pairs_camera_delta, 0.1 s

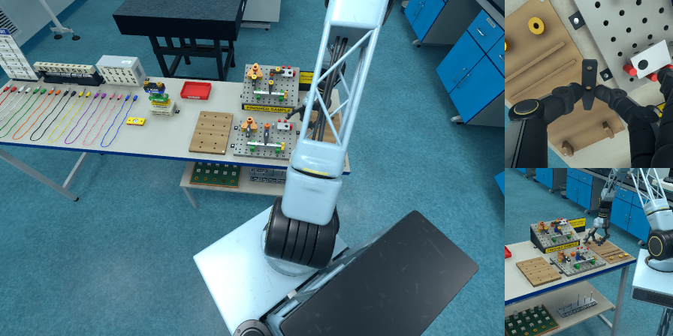R 269 -213 1054, -8 57 82, -78 -55 30, 13, tips 0 -20 175, 30 99 174, 0 17 177, -30 99 176. Camera 876, 0 -53 -85

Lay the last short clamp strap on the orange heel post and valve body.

position x=-45 y=-9 z=+5 rotation rx=+1.0 ry=+11.9 rz=+16.2 grip=-13 thumb thumb_x=+0 thumb_y=+18 thumb_z=-7 index index_x=+0 index_y=-4 index_z=+2 middle middle_x=+0 middle_y=-28 middle_z=-13 ring ring_x=+0 ring_y=+9 ring_z=-5
